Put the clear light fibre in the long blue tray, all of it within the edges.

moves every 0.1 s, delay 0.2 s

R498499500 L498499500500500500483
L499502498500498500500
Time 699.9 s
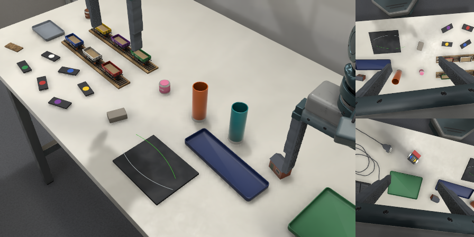C544 R557628339500600500428500569128e542573256 L464619438500600500428500569128e382566453

L500508494500494499473
L501514489501489499500
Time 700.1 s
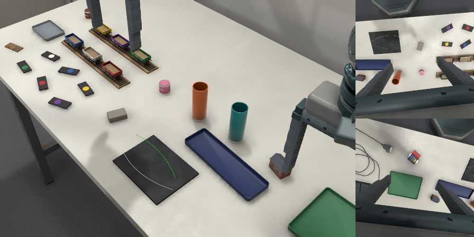C544 R557628339500600500428500569128e542573256 L464619438500600500428500569120e382566453

L502520485501484499484
L502524482501480499500
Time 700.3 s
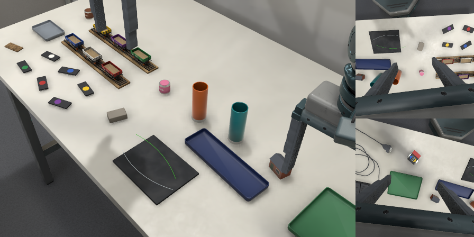C544 R557628339500600500428500569128e542573256 L465620437500600500425500567093e382566453

L503527480501477499483
L503528479502475499500
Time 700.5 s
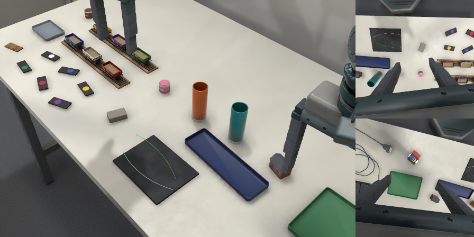C544 R557628339500600500428500569128e542573256 L465623435500600501422500562077e382567453

L503529479502474499500
L503530479502474499500e512503497
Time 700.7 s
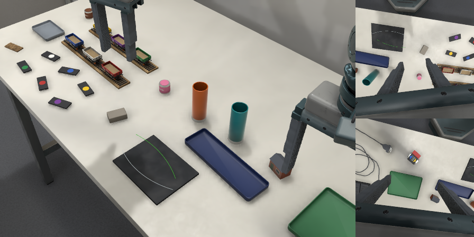C544 R557628339500600500427500569128e542573256 L466628432501600502413500549060e383568453

R499498499 L503530479502474499500
L503530479502474499500
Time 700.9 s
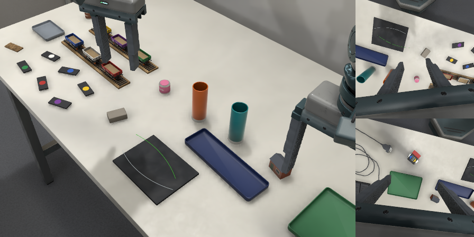C544 R557628339500600500427500569128e542573256 L467633428501600503407499537060e385569453

L503530479502474499500
L503530479501474499500
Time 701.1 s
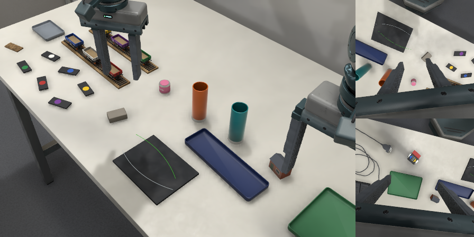C544 R557628339500600500427500569128e542573256 L467636426500600504404499527060e387569452

L503530479501474499500
L502530480502474499500
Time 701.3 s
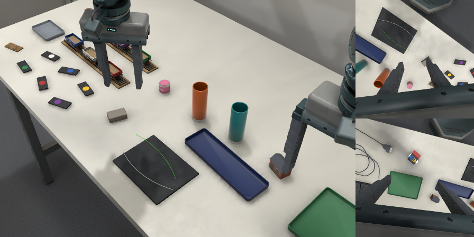C544 R557628339500600500427500569128e542573256 L468642422500600506400499509060e389569452

L502530479502474500500
L502530479502474500500
